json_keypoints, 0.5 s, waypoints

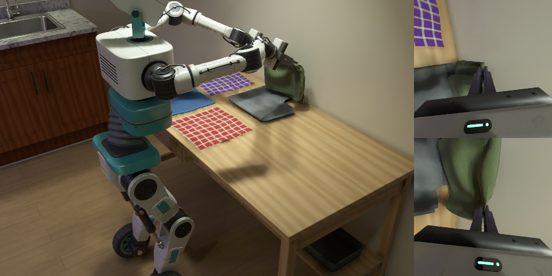R 780 -84 1025, 85 3 -53, 53 1 85, 6. L 775 113 1025, 83 19 -52, 53 1 85, 6. Base. Camera -517 -1447 1771, 44 73 -53, 85 -53 -2
{"right": {"points": [678.0, -87.9, 1088.5, 772.8, -84.0, 1013.8, 786.6, -83.8, 1036.0]}, "left": {"points": [675.0, 89.5, 1087.1, 781.7, 113.0, 1035.9, 768.1, 112.7, 1013.8]}, "base": [0.0, 0.0, 0.000]}

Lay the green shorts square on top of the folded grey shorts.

{"right": {"points": [656.5, -88.7, 1067.1, 751.6, -84.9, 993.0, 764.9, -84.7, 1014.4]}, "left": {"points": [654.0, 88.7, 1066.0, 761.1, 112.3, 1015.4, 746.7, 112.0, 992.2]}, "base": [-0.1, 0.0, 0.000]}
